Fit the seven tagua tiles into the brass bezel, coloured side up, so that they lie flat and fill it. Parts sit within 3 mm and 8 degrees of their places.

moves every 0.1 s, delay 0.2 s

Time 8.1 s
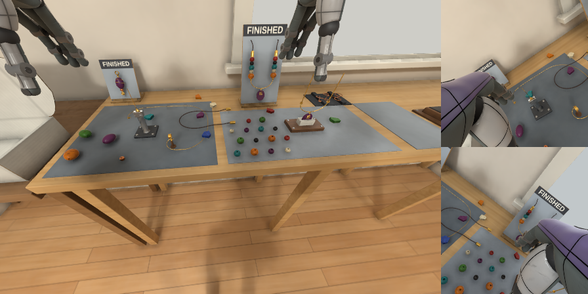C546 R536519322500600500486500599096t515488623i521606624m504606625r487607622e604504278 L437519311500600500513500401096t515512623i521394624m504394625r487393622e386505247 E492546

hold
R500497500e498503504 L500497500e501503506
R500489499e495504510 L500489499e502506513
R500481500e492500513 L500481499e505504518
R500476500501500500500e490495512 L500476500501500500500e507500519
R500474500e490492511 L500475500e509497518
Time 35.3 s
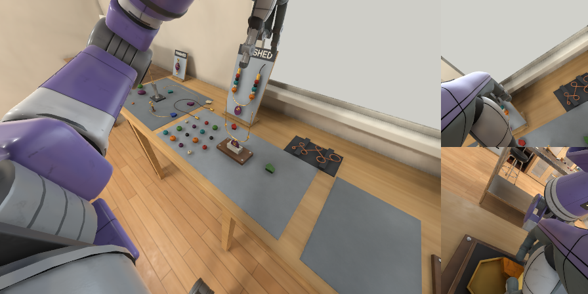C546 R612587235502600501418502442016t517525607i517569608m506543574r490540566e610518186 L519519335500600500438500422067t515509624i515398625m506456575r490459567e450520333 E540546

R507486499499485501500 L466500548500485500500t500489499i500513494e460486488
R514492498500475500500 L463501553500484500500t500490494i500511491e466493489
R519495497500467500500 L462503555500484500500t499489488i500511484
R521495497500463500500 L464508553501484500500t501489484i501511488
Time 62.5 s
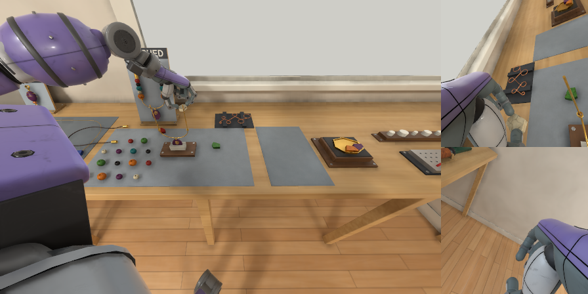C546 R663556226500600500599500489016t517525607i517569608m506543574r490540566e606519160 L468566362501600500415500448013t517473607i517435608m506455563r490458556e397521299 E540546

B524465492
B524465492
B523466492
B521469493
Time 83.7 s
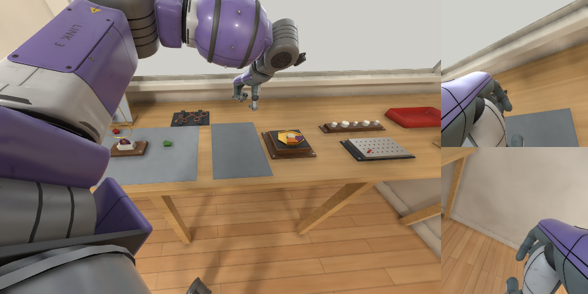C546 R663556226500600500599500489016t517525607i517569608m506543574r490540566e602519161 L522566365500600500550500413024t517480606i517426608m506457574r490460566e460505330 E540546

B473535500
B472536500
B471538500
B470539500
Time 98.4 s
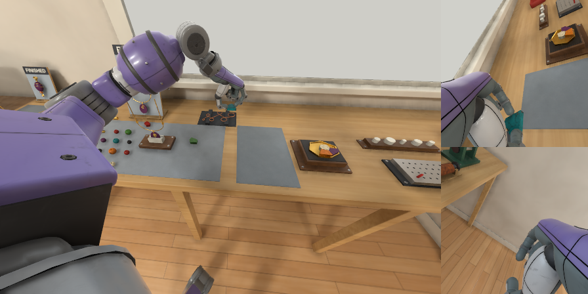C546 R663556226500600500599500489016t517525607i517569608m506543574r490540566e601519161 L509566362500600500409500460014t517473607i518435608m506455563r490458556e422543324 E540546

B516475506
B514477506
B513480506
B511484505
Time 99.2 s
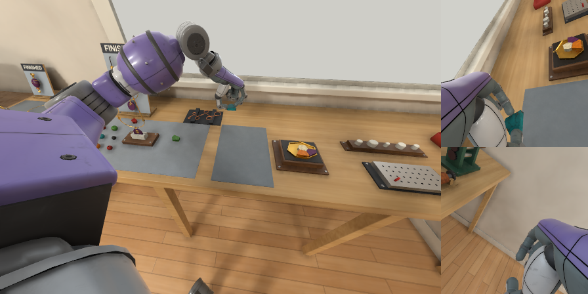C546 R663556226500600500599500489016t517525607i517569608m506543574r490540566e603519161 L509566362500600500409500460014t517473607i518435608m506455563r490458556e423543324 E540546

hold
hold
hold
hold
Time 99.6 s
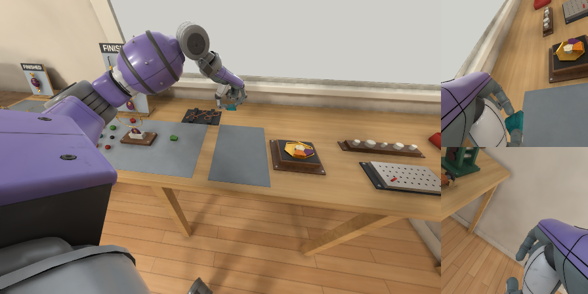C546 R663556226500600500599500489016t517525607i517569608m506543574r490540566e604519161 L509566362500600500409500460014t517473607i518435608m506455563r490458556e424543324 E540546

hold
L517508490500510500500
L535517480500521500500
L549521472500528500500
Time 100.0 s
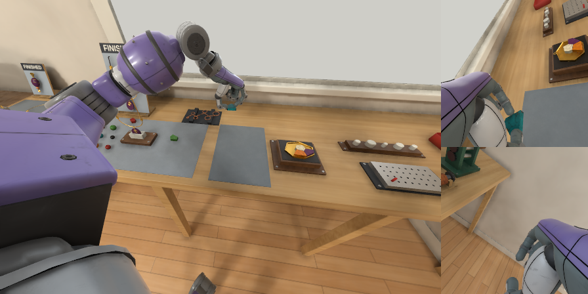C546 R663556226500600500599500489016t517525607i517569608m506543574r490540566e604519161 L514568359500600500405500469014t517473607i518435608m506455563r490458556e426544324 E540546

L553519470500531500500
L556516468500533500500
L557513467500534500500
L557511467500533499500
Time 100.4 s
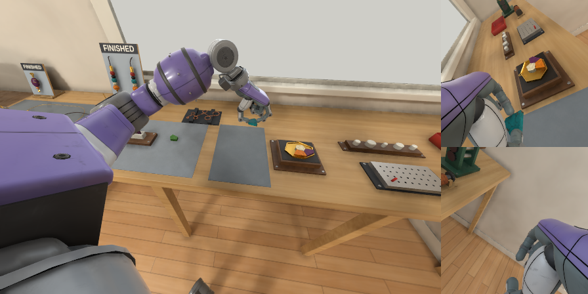C546 R663556226500600500599500489016t517525607i517569608m506543574r490540566e604519161 L537576346499600500401499515014t517473607i518435608m506455563r490458556e446553329 E540546

L554510468500532499500
L541515476500525500500
L527519484500516500500
L512515493
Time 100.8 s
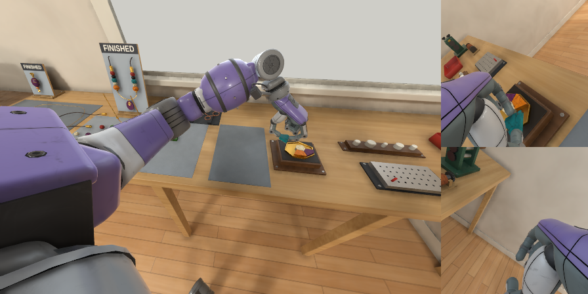C546 R663556226500600500599500489016t517525607i517569608m506543574r490540566e603519161 L557582334499600500416500554014t517473607i518435608m506455563r490458556e471555328 E540546

hold
L499500501500500500500
hold
L500500500
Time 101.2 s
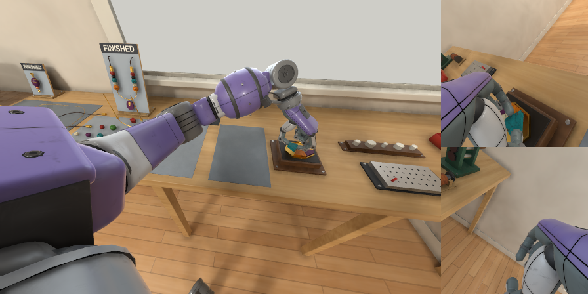C546 R663556226500600500599500489016t517525607i517569608m506543574r490540566e604519161 L559584333500600500417500556014t517473607i518435608m506455563r490458556e474557327 E540546

hold
L500502501499500500500
L500503501498500501500
L500504500
L500504500e499498501
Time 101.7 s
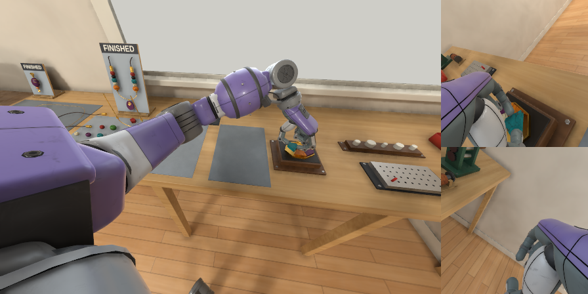C546 R663556226500600500599500489016t517525607i517569608m506543574r490540566e604519161 L559585333499600498418500557014t517473607i518435608m506455563r490458556e475557327 E540546

L500505500
L500504500
L501502500
L502501500
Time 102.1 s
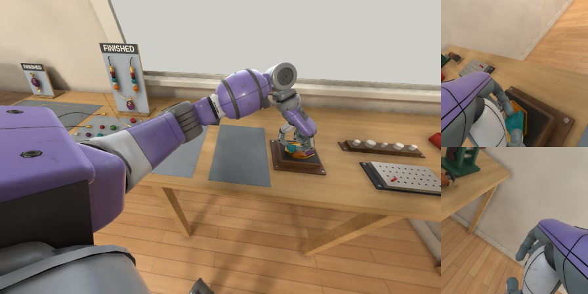C546 R663556226500600500599500489016t517525607i517569608m506543574r490540566e604519161 L559587333499600498418500557014t517473607i518435608m506455563r490458556e475557327 E540546

L502501500
hold
L500501500
Lt500495497i500505498r500499499
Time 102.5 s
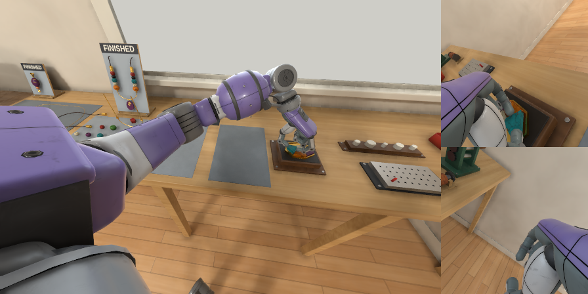C546 R663556226500600500599500489016t517525607i517569608m506543574r490540566e604519161 L559587333499600498418500557014t517473607i518435608m506455563r490458556e475557327 E540546

Lt500498499i500502499r500499500
Lt500501500i500499500r500501500
Lt500502500i500499500r500501501
L500500499t500503500i500498500
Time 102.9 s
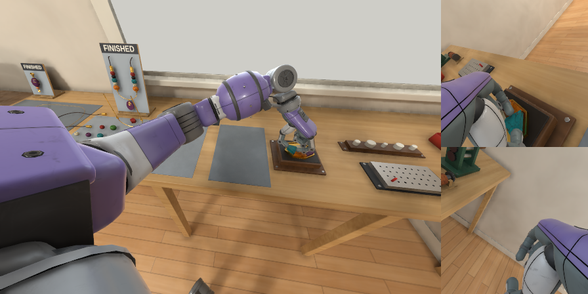C546 R663556226500600500599500489016t517525607i517569608m506543574r490540566e604519161 L559587333499600498418500557014t517473607i517434608m506455563r490457556e475557327 E540546

Lt499504500i499495500m500501504r500501503
Lm500500506r500501505
Lt500501500m500500506r500502506
Lm500500506r500501506
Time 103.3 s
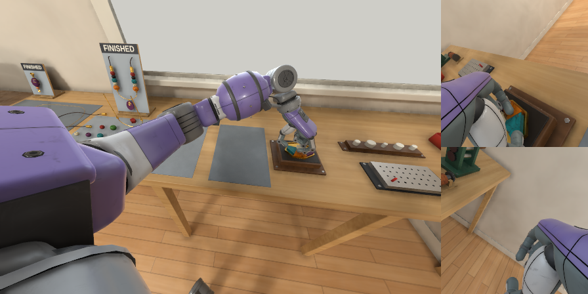C546 R663556226500600500599500489016t517525607i517569608m506543574r490540566e604519161 L559587333499600498418500557020t517478607i517430608m506456567r490459559e475557327 E540546

Lm500501505
hold
Lr500500501
hold
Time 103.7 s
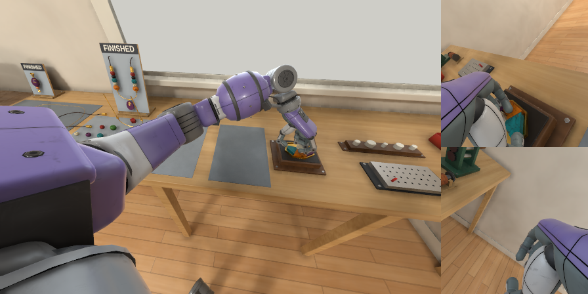C546 R663556226500600500599500489016t517525607i517569608m506543574r490540566e604519161 L559587333499600498418500557020t517477607i517429608m506457574r490460566e475557327 E540546

hold
L499498500501500500500
L500496500502500499500t500497500i500503500
L502496502t501495500i501505500
L504498503i501505500
L503500503i501505500
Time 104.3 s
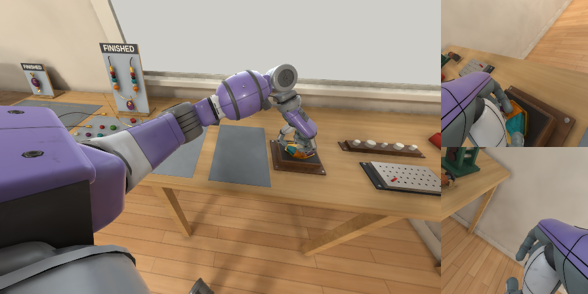C546 R663556226500600500599500489016t517525607i517569608m506543574r490540566e604519161 L559586333499600500418500557018t517476607i517430608m506457574r490460566e475557327 E540546

Lt500498500i501504500
L500500500i500503500
Lt500497500i500504500
Lt500497500i500505500
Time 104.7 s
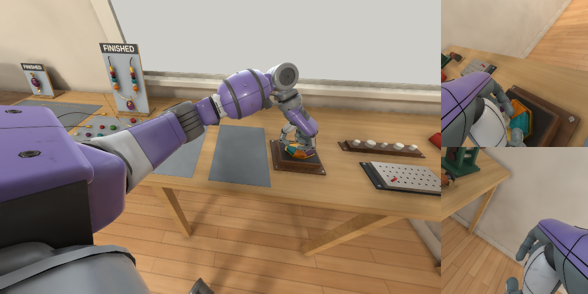C546 R663556226500600500599500489016t517525607i517569608m506543574r490540566e604519161 L560586334500600500418500557010t518472607i518437608m506457574r490460566e476556327 E540546

Lt500496500i501505500
Lt500496500i501505500
Li501505500
Lt500497499i500505499
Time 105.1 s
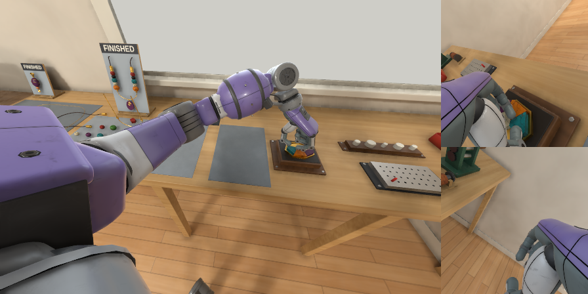C546 R663556226500600500599500489016t517525607i517569608m506543574r490540566e604519161 L560586334500600500418500557003t518467607i519443608m506457574r490460566e476556327 E540546

Lt500497499i500505499
Lt500497500
Lt500497500i500502500
Lt500497500
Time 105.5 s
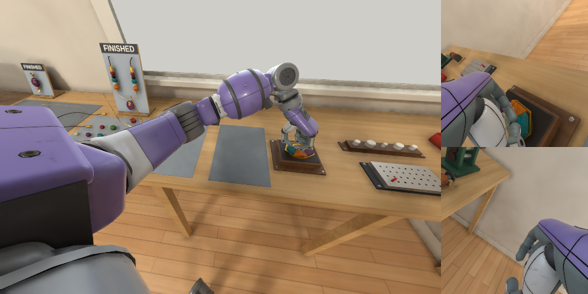C546 R663556226500600500599500489016t517525607i517569608m506543574r490540566e604519161 L560586334500600500418500557000t518463607i519449608m507457574r490460566e476556327 E540546

Lt500496500
L500502500t500495500
L500503500t500499499i500502499
Lt500498498i501503498m500500498r500500498
L501501500m500500497r500500497
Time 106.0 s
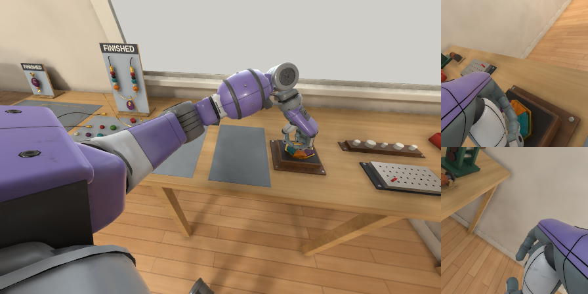C546 R663556226500600500599500489016t517525607i517569608m506543574r490540566e604519161 L560587334500600500418500557000t518460607i519448608m507457574r490460566e476557327 E540546

Lm500500497r500500497
L500500500m500500497r500499498
Lr500499498
L500501500
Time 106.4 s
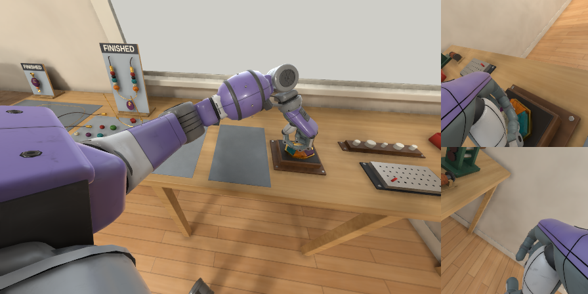C546 R663556226500600500599500489016t517525607i517569608m506543574r490540566e604519161 L560587334500600500418500557000t517460606i520449608m507457571r490460563e476557327 E540546

L500502500m500500499
L500502500r500500499
L500502500
L500502500
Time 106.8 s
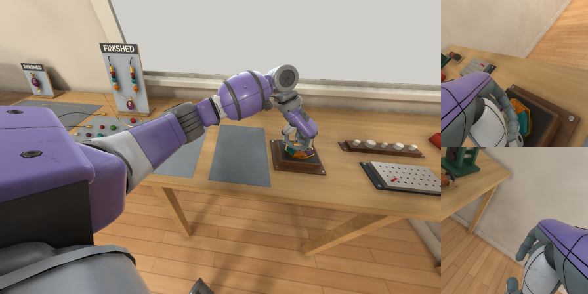C546 R663556226500600500599500489016t517525607i517569608m506543574r490540566e604519161 L560588334500600500418500557000t517460606i520449608m507457569r490459561e476557327 E540546

L500502500
L499503500
L499502499
hold
L499502499
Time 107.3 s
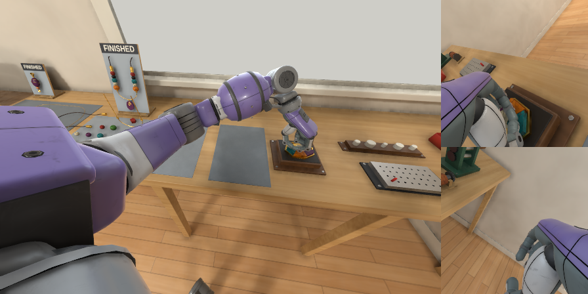C546 R663556226500600500599500489016t517525607i517569608m506543574r490540566e604519161 L560588334500600500418500557000t517460606i520449607m507457568r490459560e476557327 E540546

L498502499
hold
hold
L499502499
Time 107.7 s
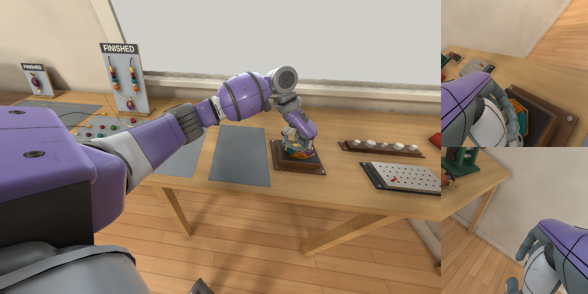C546 R663556226500600500599500489016t517525607i517569608m506543574r490540566e604519161 L560588333500600500418500557000t517460606i520449607m507457568r490459560e475558327 E540546

L498502499
hold
hold
hold
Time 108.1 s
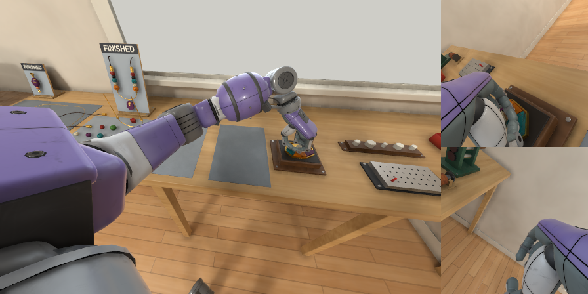C546 R663556226500600500599500489016t517525607i517569608m506543574r490540566e604519161 L560588333500600500418500557000t517460606i520449607m507457568r490459560e475558327 E540546

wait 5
L499497500501499500500t501499499i500501500
L499492501i499499501m500500502r500500503
L500486504501500499500t500506500i499491500m500500505r500501505
L501483507t500511501i498484500m500500502r500501505
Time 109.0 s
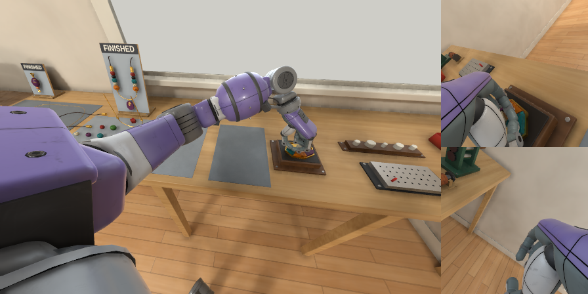C546 R663556226500600500599500489016t517525607i517569608m506543574r490540566e604519161 L559587333500600500417500556000t518461606i520449607m507457568r490459561e474557327 E540546

L501488506t499514500i498482500m500500502
Lt499511500m500500502
Lt499507501
Lt500503500
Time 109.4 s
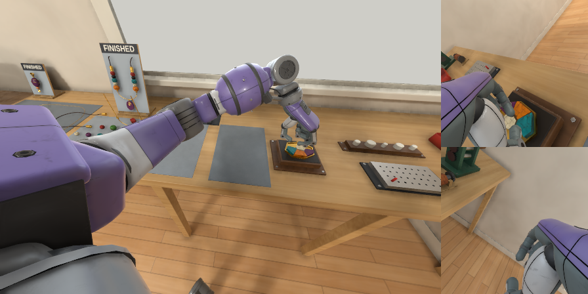C546 R663556226500600500599500489016t517525607i517569608m506543574r490540566e604519161 L560582335500600501417500556014t517473606i517431608m507457572r490460566e475555328 E540546

L502500500
L513501500t500501500
L522503500t500497500i500503500
L520510500t500495500i500505500
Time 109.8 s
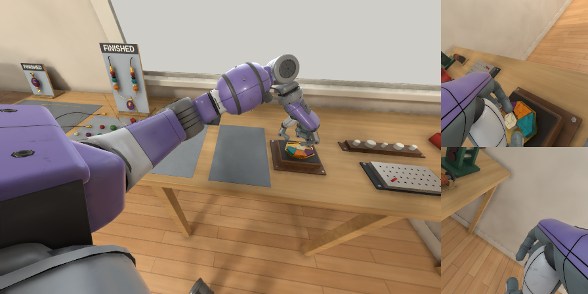C546 R663556226500600500599500489016t517525607i517569608m506543574r490540566e604519161 L560582335500600501417500556020t517477606i517428608m507457574r490460566e478554327 E540546

L512514500500500500500i500505500
L504511500i500505500
L501504500500500500500i500505500
Lt500499500
